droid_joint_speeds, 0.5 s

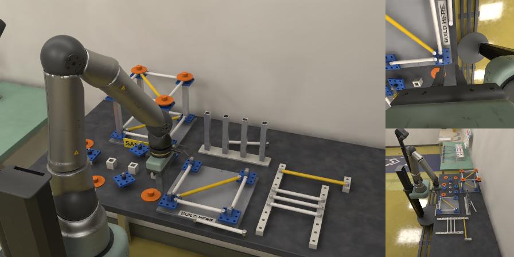R joints -39 1 -68 144 3 36 60, 291 -132 117, 1 1 -100, -100 1 -1, 24. Torso joints 530. Base. Camera -714 -633 1032, 78 31 -54, 36 -93 -2

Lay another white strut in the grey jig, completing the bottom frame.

[1.09, 0.45, 0.22, -0.20, 0.97, 0.01, -1.62, 0.79, -0.001, 0.000, 0.001, 0.000]
